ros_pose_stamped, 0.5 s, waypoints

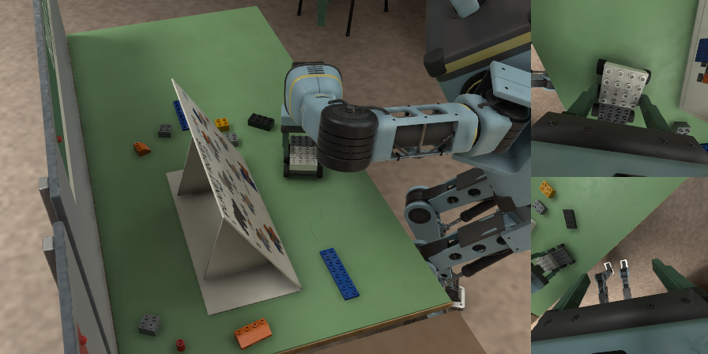R 461 -148 265, 0 0 -100, 0 -100 0, 110. L 456 152 52, 0 -1 -100, 99 15 0, 73. Base. Camera 338 1227 981, 14 -71 -69, -98 -20 1
right_pose: {position: {x: 0.4607, y: -0.1484, z: 0.2647}, orientation: {x: 1.000, y: 0.000, z: 0.000, w: 0.000}}
right_gripper: {position: 0.1100}
left_pose: {position: {x: 0.4561, y: 0.1522, z: 0.0517}, orientation: {x: 0.651, y: 0.759, z: -0.003, w: 0.001}}
left_gripper: {position: 0.0734}
base: {forward: 0.0000, left: 0.0000, turn_left: 0.000}

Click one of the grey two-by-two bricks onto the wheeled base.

right_pose: {position: {x: 0.4608, y: -0.1484, z: 0.2646}, orientation: {x: 1.000, y: 0.000, z: 0.000, w: 0.000}}
left_pose: {position: {x: 0.5096, y: 0.1377, z: 0.0879}, orientation: {x: 0.651, y: 0.759, z: -0.003, w: 0.001}}
left_gripper: {position: 0.0504}
base: {forward: -0.0004, left: -0.0001, turn_left: 0.000}
